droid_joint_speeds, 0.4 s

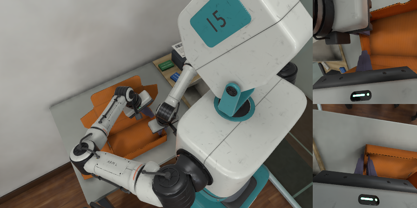R joints 75 9 -114 102 -123 75 -60, 359 -14 770, 20 -7 -98, 26 96 -2, 10. L joints 68 22 -90 85 87 -63 45, 434 -23 829, -10 -39 -91, 24 88 -40, 0. Torso joints 405. Base. Camera -67 376 1847, 43 -37 -82, -70 -71 -4

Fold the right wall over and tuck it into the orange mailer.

[0.00, 0.00, 0.00, 0.00, 0.00, 0.00, 0.00, 0.95, 0.00, 0.00, 0.00, 0.00, 0.00, 0.00, 0.00, 1.00, 0.000, 0.000, 0.000, 0.000]
